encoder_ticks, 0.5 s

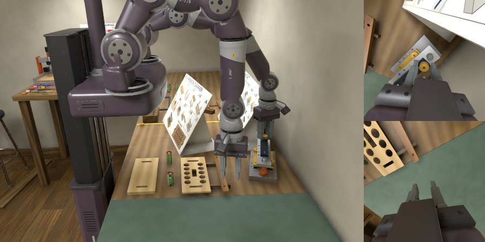R joints 2 31 58 89 4 1 -82, 348 -200 991, 0 0 -100, 97 -25 0, 33. L joints -12 66 25 56 0 33 123, 534 91 978, 0 0 -100, 93 37 0, 31. Torso joints 957. Base. Camera 213 -952 1488, -1 92 -39, 100 0 -3
2074,2403,2704,3065,2091,2064,1120,33,1916,2795,2330,2687,2050,2424,3447,31,957,0,0,2048

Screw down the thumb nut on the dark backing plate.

2074,2403,2704,3065,2091,2064,1120,33,1915,2795,2330,2687,2046,2424,3279,21,957,0,0,2048
